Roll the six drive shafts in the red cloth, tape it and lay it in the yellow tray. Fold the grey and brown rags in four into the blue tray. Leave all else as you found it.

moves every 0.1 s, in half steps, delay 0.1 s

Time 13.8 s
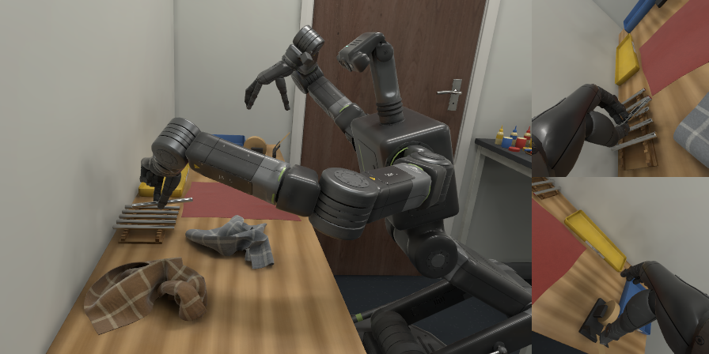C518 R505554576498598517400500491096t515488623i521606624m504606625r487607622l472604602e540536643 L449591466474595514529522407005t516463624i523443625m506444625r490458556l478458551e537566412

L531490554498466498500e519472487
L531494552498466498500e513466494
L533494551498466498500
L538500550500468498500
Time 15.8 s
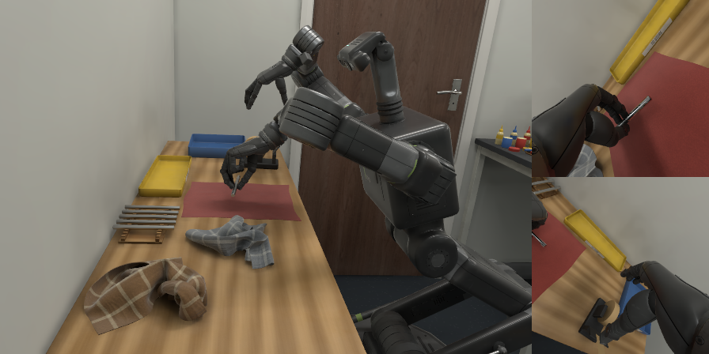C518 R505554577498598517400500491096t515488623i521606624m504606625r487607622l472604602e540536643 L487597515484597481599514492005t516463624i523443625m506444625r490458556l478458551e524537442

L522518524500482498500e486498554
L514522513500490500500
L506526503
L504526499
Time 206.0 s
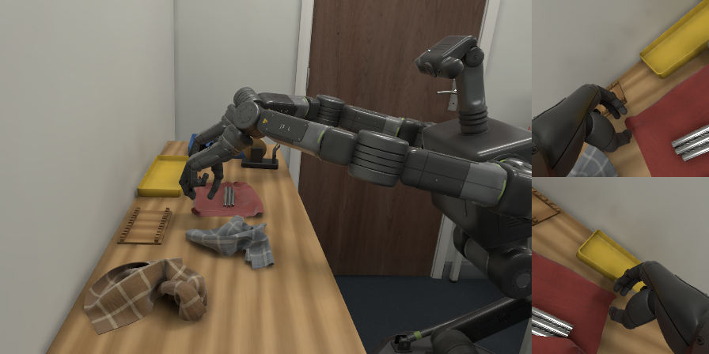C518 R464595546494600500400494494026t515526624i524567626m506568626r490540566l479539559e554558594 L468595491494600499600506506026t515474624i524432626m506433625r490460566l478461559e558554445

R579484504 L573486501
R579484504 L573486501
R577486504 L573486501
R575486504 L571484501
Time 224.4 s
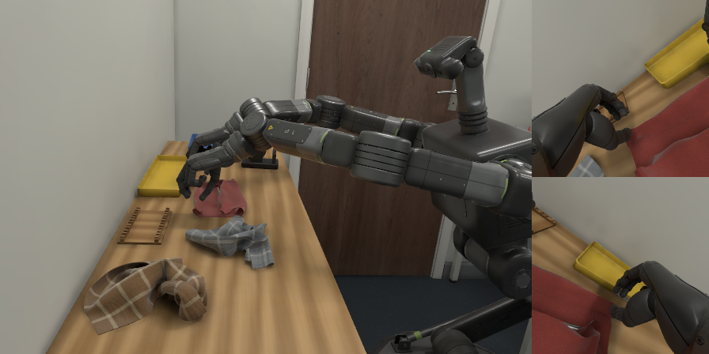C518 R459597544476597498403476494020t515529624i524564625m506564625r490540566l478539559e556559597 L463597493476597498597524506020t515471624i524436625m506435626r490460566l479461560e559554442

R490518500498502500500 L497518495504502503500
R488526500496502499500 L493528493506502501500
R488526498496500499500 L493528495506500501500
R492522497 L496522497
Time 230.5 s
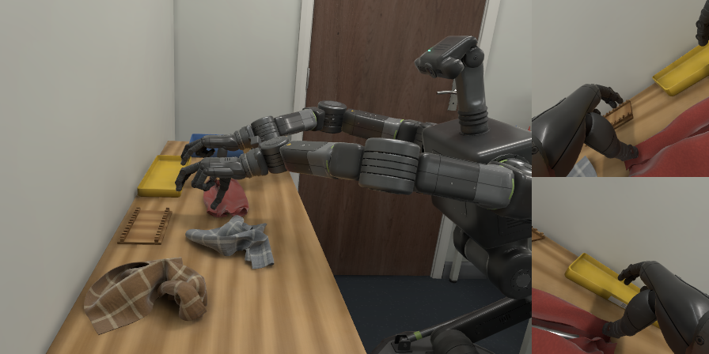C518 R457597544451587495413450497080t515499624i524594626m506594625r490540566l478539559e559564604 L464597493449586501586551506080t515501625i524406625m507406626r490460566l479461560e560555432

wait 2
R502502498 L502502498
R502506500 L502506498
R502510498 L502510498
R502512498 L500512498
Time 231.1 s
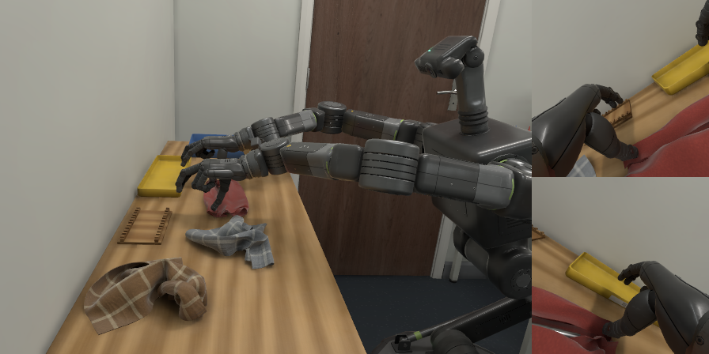C518 R457598544451587495413450497080t515499624i524594626m506594625r490540566l478539559e559564604 L464598493449586501586550506080t515501625i524406625m507406626r490460566l479461560e560555432

R498510498 L496510497
R492506499 L490508498
R486502497 L486504497
R482502499t501500500 L480504498
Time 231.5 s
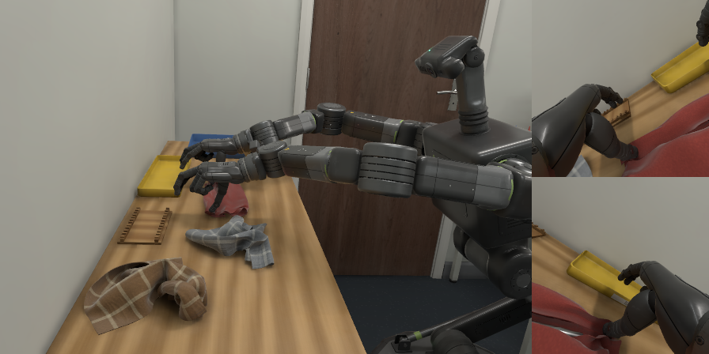C518 R456600544451587494413450497080t515500624i524594626m506594625r490540566l478539559e558565604 L463600493449586501586551506079t515501625i524406625m507406626r490460566l479461560e560557433

R480502498 L476504498
R480502496 L474502497t501500500
R480502498 L474502497
R480502498t500499500 L476502498t501501499
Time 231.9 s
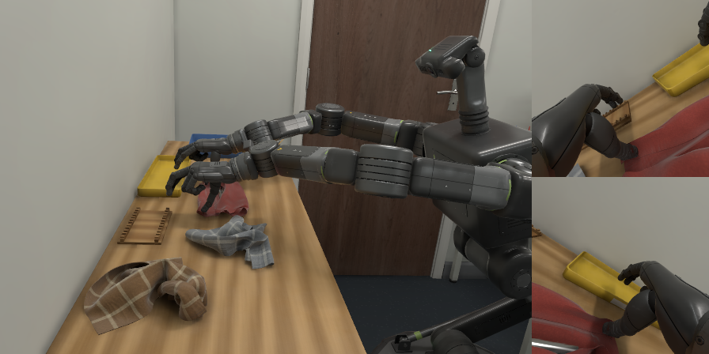C518 R452600544451587494413451497079t515500624i524594626m506594625r490540566l478539559e557566601 L458600492450587501586550506079t515500625i524406625m507406626r490460566l479461560e559558436

R480502498 L476502498e493510525
R480502498t500498500 L476502498e495508526
R478502496 L476500500t500502500e495510528
R478502498 L474502497e495514528
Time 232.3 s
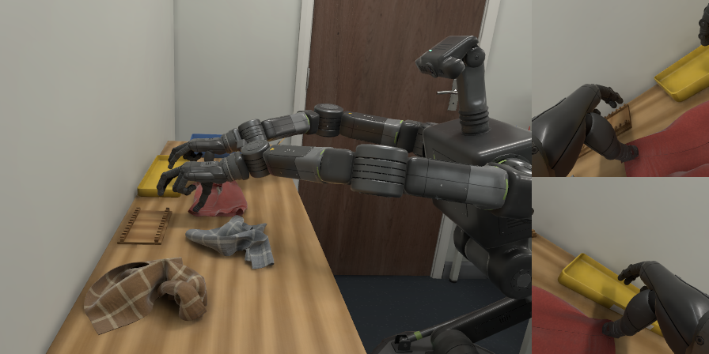C518 R448600543451587494413451497080t515499624i524594626m506594625r490540566l478539559e555566597 L453600492450587501586550506079t516500624i524406625m507406626r490460566l479461560e558560440

R478502498 L474502497
R478502498 L474502497
R480502498 L474502497t499500500
R480502498t499501500 L476502496
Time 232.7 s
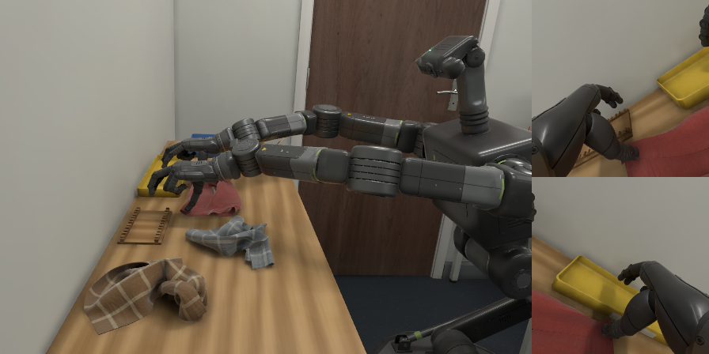C518 R443600543451587494413451497081t516498624i524594626m506594625r490540566l478539559e553566593 L447600492450587501586550506081t516502624i524406625m507406626r490460566l479461560e557562445

R484498499 L482498497
R490492500 L488492498
R498484500 L496484499t498499501
R504476499t499502501 L502476498t499499501
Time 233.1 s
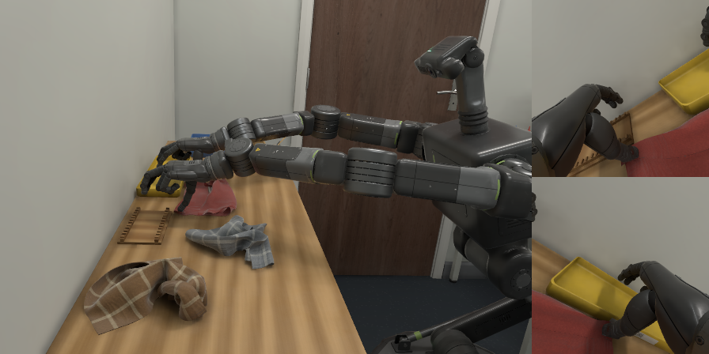C518 R440600543451587495413451497081t515498624i524594626m506594625r490540566l478539559e552566590 L444600492450587501586550506080t515502624i524406625m507406626r490460566l479461560e557564450

R508472499t500501500 L507472497t500499500
R508478499 L507478497
R504488499 L504490499
hold
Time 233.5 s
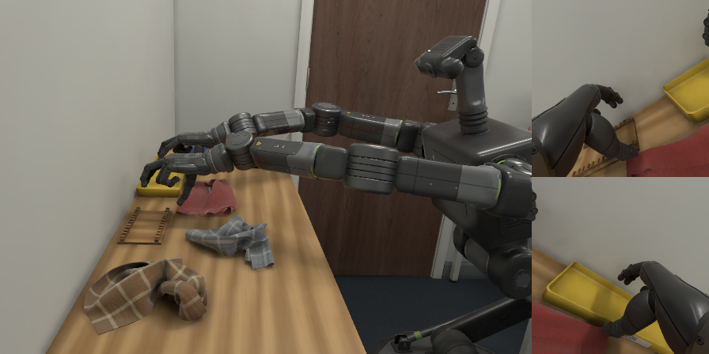C518 R441595543451587494413450497080t515500624i524594626m506594625r490540566l478539559e552564591 L444595492449586500586551506079t515500624i524406625m507406626r490460566l479461560e557561450

hold
hold
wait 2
L505498497
L507498497
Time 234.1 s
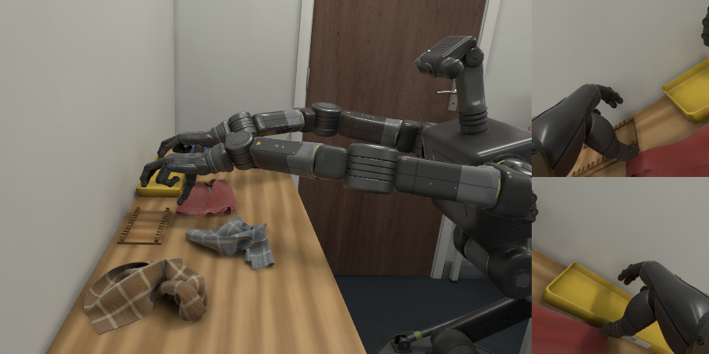C518 R441595543451587494413450497080t515499624i524594626m506594625r490540566l478539559e552564591 L444595492449586501586551506079t515500624i524406625m507406626r490460566l479461560e557561450

hold
hold
hold
R511494498496500499500 L513494498504500499500
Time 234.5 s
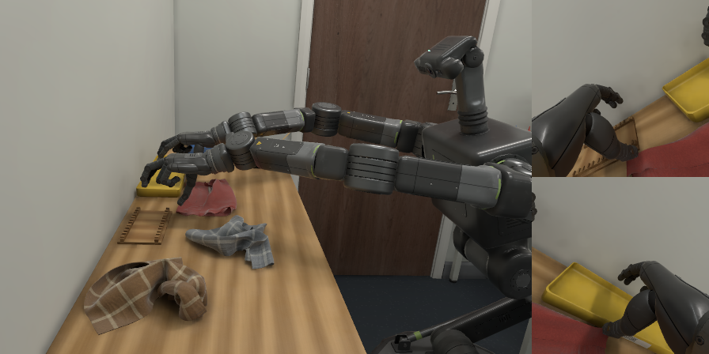C518 R441595543451587495413450497080t515499624i524594626m506594625r490540566l478539559e552564591 L444595492449586501586551506079t515500624i524406625m507406626r490460566l479461560e557561449

R521490498494500497500 L525490498509500498500
R533482496491500496500 L539484499511500496500
R543480496489500496500 L551482501511500496500e508476457
R554486496491500496500 L560484503509500498500e511474451
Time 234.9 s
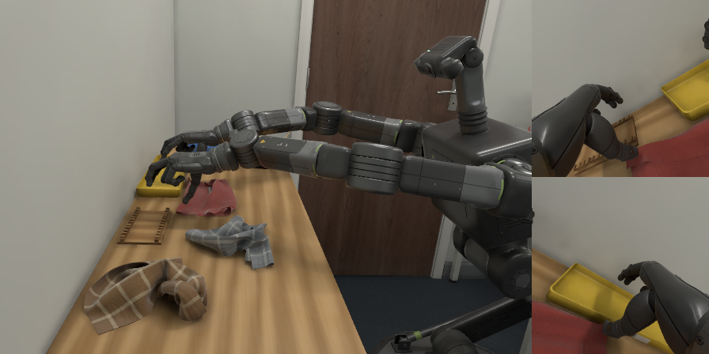C518 R444594543452587491412452499080t515499624i524594626m506594625r490540566l478539559e554563594 L448594492451587505587549509079t515500624i524406625m507406626r490460566l479461560e558559444

R560492497 L564492506e510480457
R562500497 L566500508502500498500e509486463
R560498497 L564498508
R554500496e518494526 L558500507
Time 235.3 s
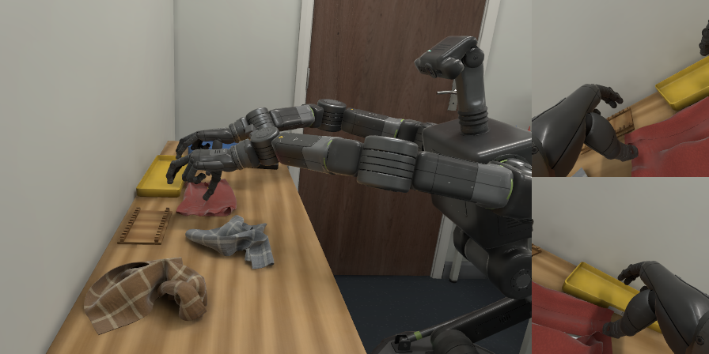C518 R456592542453587487412453501080t515499624i524594626m506594625r490540566l478539559e558562603 L461592494451587508587548511079t515500624i524406625m507406626r490460566l479461560e560554434

R545502496 L548504505
R529510497500500498500 L532510502
R513520498 L514518499
R502522498 L504520499
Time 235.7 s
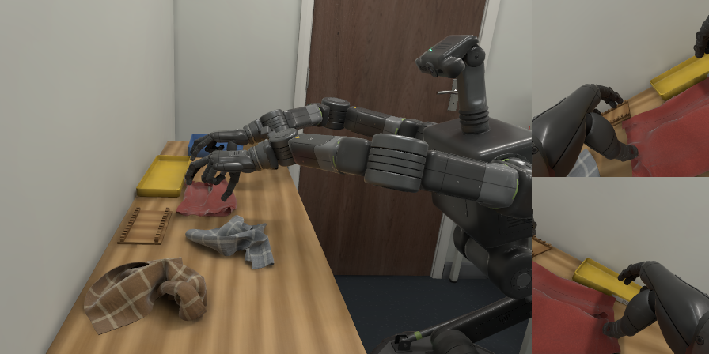C518 R465593542453588487412453501080t515499624i524594626m506594625r490540566l478539559e562562608 L471593495451587508587548511079t515500624i524406625m507406626r490460566l479461560e562552429

R502520498 L502522500
R504518499 L504520499
R504518499 L504518499
R504514499 L502514498
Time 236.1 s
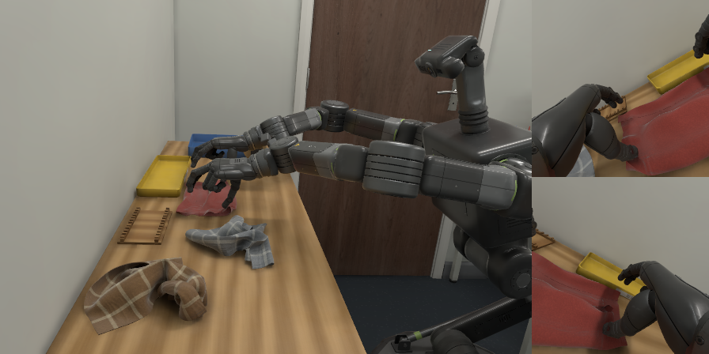C518 R465598542454588487411454501080t515499624i524594626m506594625r490540566l478539559e561564608 L471598495452587508587547511079t515500624i524406625m507406626r490460566l479461560e561555429

R502510498 L502510498
L502504498
hold
hold
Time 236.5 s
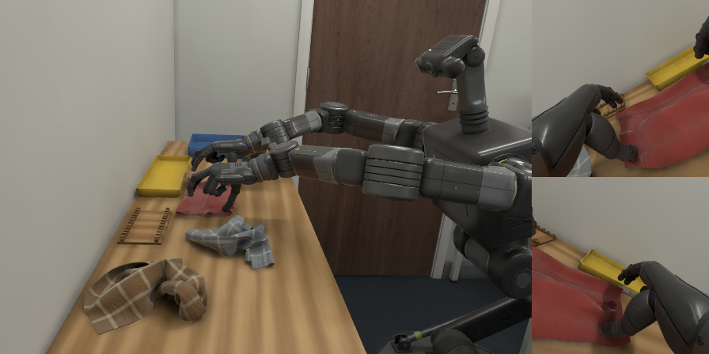C518 R465601542454588487411454501080t515500624i524594626m506594625r490540566l478539559e561565608 L471600495452587508587547511078t515500624i524406625m507406626r490460566l479461560e561556429

R508500499 L506502499t500502500
R514500501t500499500 L514502501
R522500500 L522502500t500503500e501496496
R526500501t500497500 L526502501t500505500e503492492
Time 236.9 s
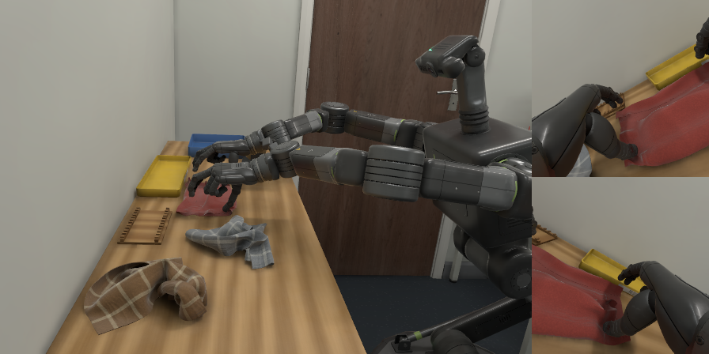C518 R466601542454588487411454501078t515502624i524594626m506594625r490540566l478539559e562565609 L472601495452587508588547511077t515498625i524406625m507406626r490460566l479461560e561556428

R530498501t500496500 L529502499
R530498501t500495500 L529500499t500507499
R531500500t500495500 L529502499t499507499
R528500501t499495499 L527502499t499508499
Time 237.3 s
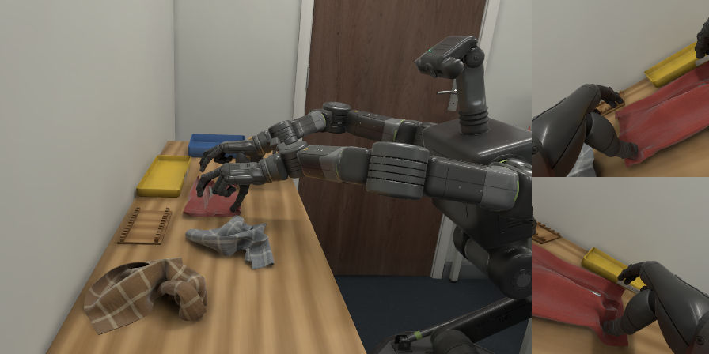C518 R472601543454588487411454501078t516502625i524594626m506594625r490540566l478539559e564566612 L477600496452587509588547511076t516497625i524406625m507406626r490460566l479461560e562555426

R528500501t499494499 L528502501
R530500501 L528502501t499508499
R530500501t498493499 L529502499t499508498
R530500501 L529504499
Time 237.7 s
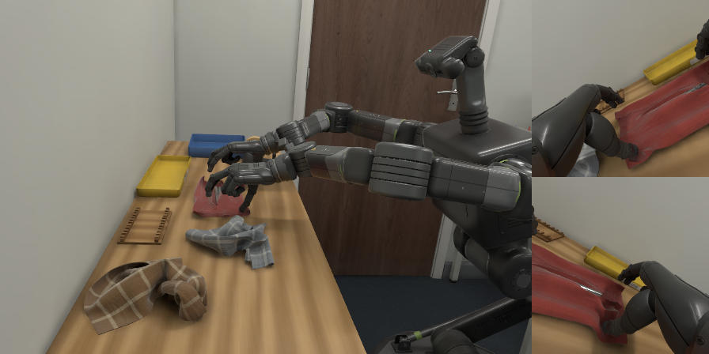C518 R477601543454588487411454501078t516501625i524594626m506594625r490540566l478539559e566566615 L483600496452587509587547511078t516499625i524406625m507406626r490460566l479461560e563554424

R529500499t498493498 L529504499t498507498e503496494
R530502501 L529504499e503494494
R530502501t498494498 L529502499t498508499
R530500501 L529502499
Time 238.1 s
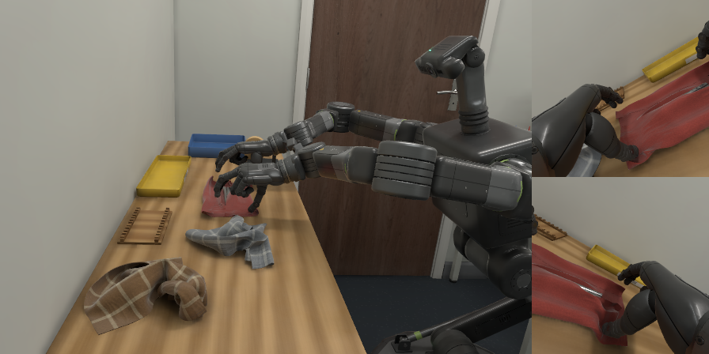C518 R483601544454588487411454501080t516499624i524594626m506594625r490540566l478539559e569566618 L488600496452587509587547511079t516500624i524406625m507406626r490460566l479461560e563553423

R528500501e510496510 L529504499
R528500501t498494499e510494510 L529504499
R526496501 L526502501
R522492500 L522496500
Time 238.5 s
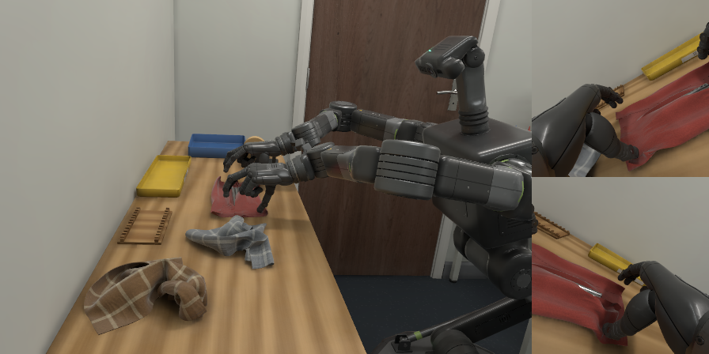C518 R489601544454588487411454501081t515499624i524594626m506594625r490540566l478539559e571565620 L493600496452587509587547511081t515502625i524406625m507406626r490460566l479461560e564553421

R514482501 L514486499t498505499
R509472498t499498500 L508474499
R504464499t500502501 L502466498t500498500
R502464498t501505501 L502464498t501495501e506480499
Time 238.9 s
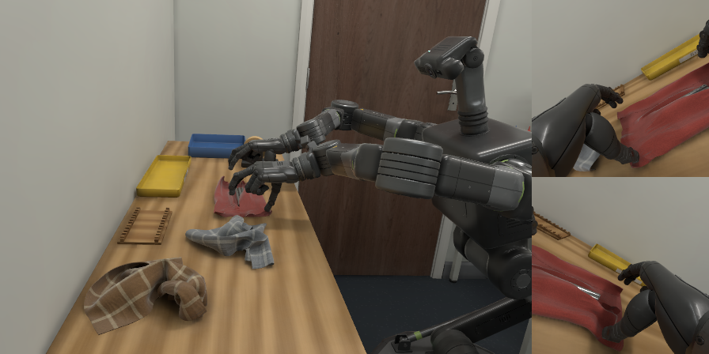C518 R492598544454588487411454501085t514494623i524594626m506594625r490540566l478539559e572564621 L496598497452587508588547511085t514507624i524406625m507406626r490460566l479461560e565551421

R500470498 L503470496t501495501e506480501
R500478498 L502478498
R502488498 L500488498
hold
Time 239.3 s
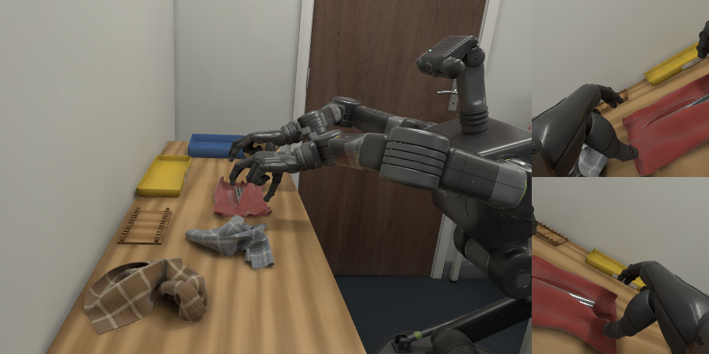C518 R492592544454588487411454501081t514499624i524594626m506594625r490540566l478539559e573562621 L496592497452587508587547511081t514502624i524406625m507406626r490460566l479461560e566547421

hold
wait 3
L500500498
hold
hold
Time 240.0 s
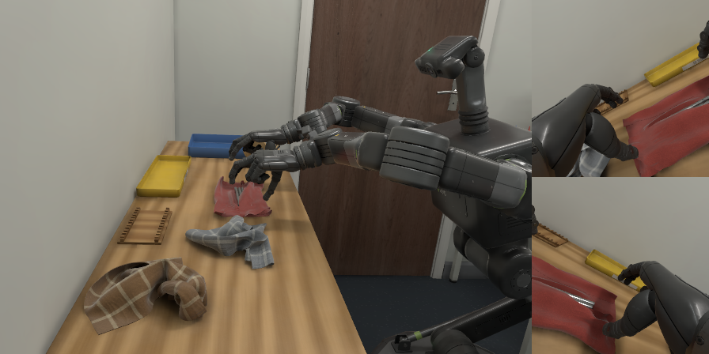C518 R492592544454588487411454501081t514499624i524594626m506594625r490540566l478539559e573561621 L496592497452587508587547511080t514501625i524406625m507406626r490460566l479461560e566547421

hold
R502498498501498496500t501504500i500498500m500497500 L500496498501500496500t501498500i500503500m500503500
R502498498501498494500t501510500i500493500m500492500 L497496495499500494500t501493500i500508500m500508500
R503500496502500488500t500513500i500489500m500488500 L491494492498502489500t500489500i500512500m500512500
R503504496505500485500t500513500i500489500m500488500 L488494490497502485500t500489500i500512500m500512500
